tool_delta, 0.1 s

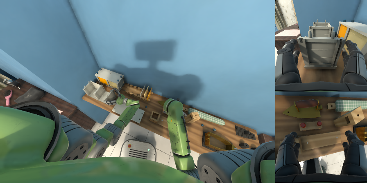R 275 669 236, 37 91 18, 84 -24 -49, 126, tips 18 -74 147, 18 74 147, -18 74 147, -18 -74 147. L -250 737 433, -90 13 41, 41 0 91, 126, tips 19 74 146, 18 -74 146, -18 -74 147, -18 74 147. Base. Camera 1651, 0 84 55, 100 0 0

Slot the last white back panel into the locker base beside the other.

R500500500i500500500m500500500 L507500487t500500500i500501500m500501500r500499500 B500500500
